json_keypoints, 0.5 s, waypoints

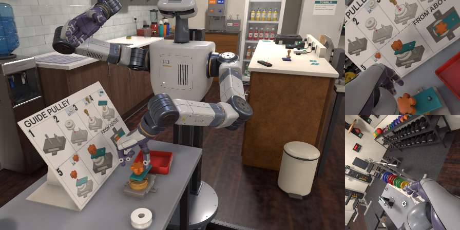R 537 -161 485, 76 62 -20, 52 -77 -38, 96, tips 15 -12 123, 21 106 124, 4 106 125, -13 107 122, -28 104 102. L 646 34 93, 0 0 -100, -10 99 0, 42, tips 10 -5 124, 15 -80 125, 6 -43 74, -10 -40 66, -22 -39 60. Camera 1272 385 553, -87 -31 -39, -33 94 0
{"right": {"points": [445.8, -235.0, 509.4, 507.0, -116.7, 507.1, 567.0, -205.4, 462.7], "thumb": [14.9, -12.0, 123.1], "index": [21.1, 105.6, 124.2], "middle": [3.9, 106.3, 125.3], "ring": [-12.6, 106.7, 121.6], "little": [-28.1, 104.4, 102.2]}, "left": {"points": [645.8, 34.6, 212.5, 643.1, 65.3, 92.4, 649.5, 3.4, 92.6], "thumb": [10.2, -4.5, 123.6], "index": [15.1, -80.0, 125.4], "middle": [6.4, -43.4, 73.9], "ring": [-9.5, -39.9, 66.2], "little": [-21.7, -39.2, 59.8]}}

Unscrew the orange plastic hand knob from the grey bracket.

{"right": {"points": [445.3, -235.7, 509.4, 506.5, -117.4, 507.2, 566.6, -206.1, 462.8]}, "left": {"points": [650.1, 53.0, 211.6, 648.0, 78.0, 91.5, 652.7, 27.3, 91.7], "thumb": [14.3, -14.4, 124.6], "index": [14.3, -80.0, 125.6], "middle": [6.4, -43.5, 74.6], "ring": [-9.5, -39.9, 65.9], "little": [-21.1, -39.2, 59.6]}}
